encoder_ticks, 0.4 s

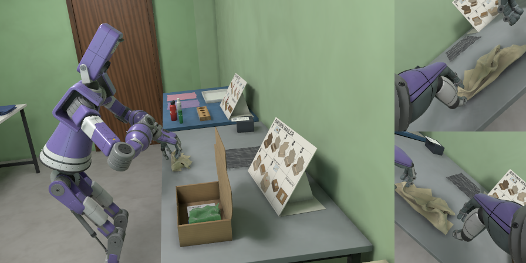R joints 69 44 -68 131 23 -84 65, 431 -82 89, 3 1 -100, 98 18 4, 30, tips 15 24 125, 21 69 125, 4 70 125, -13 70 122. L joints 43 49 -51 127 8 -67 57, 436 137 31, 14 -2 -99, -98 17 -14, 20, tips 15 -29 124, 21 -64 125, 4 -64 126, -12 -65 122. Torso joints 444. Base. Camera 492 -1744 779, 5 94 -33, 99 -8 -9
2830,2553,1275,3541,2304,1091,2792,30,15,24,125,21,69,125,4,70,125,-13,70,122,2541,2608,1463,3498,2141,1280,2691,20,15,-29,124,21,-64,125,4,-64,126,-12,-65,122,444,0,0,2048

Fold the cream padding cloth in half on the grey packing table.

2828,2548,1274,3530,2301,1098,2789,20,15,30,125,21,65,125,4,65,125,-13,65,122,2552,2615,1473,3517,2163,1259,2685,21,15,-29,124,21,-64,126,4,-65,125,-12,-65,122,444,0,0,2048
